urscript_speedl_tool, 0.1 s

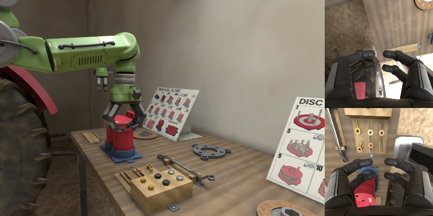R -115 159 598, -1 100 1, -81 0 -59, 23, tips 18 -20 131, 18 19 131, -18 19 131, -18 -19 131. L -367 77 1181, 0 100 -1, 33 0 -94, 15, tips 19 15 131, 18 -16 131, -18 -15 131, -18 16 131. Base. Camera 1109, 0 14 99, 100 -2 0

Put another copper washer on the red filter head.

speedl(in_tool([0.129, 0.020, 0.128, 0.04, -0.03, 0.04]), a=5) # right
rq_move(209) # right
set_thumb([0.000, 0.000, 0.000]) # right
set_index([0.000, 0.000, 0.000]) # right
set_middle([0.000, 0.000, 0.000]) # right
set_ring([0.000, 0.000, 0.000]) # right
speedl(in_tool([0.000, 0.000, 0.000, 0.00, 0.00, 0.00]), a=5) # left
rq_move(224) # left
set_thumb([0.000, 0.000, 0.000]) # left
set_index([0.000, 0.000, 0.000]) # left
set_middle([0.000, 0.000, 0.000]) # left
set_ring([0.000, 0.000, 0.000]) # left
set_base([0.000, 0.000, 0.00])
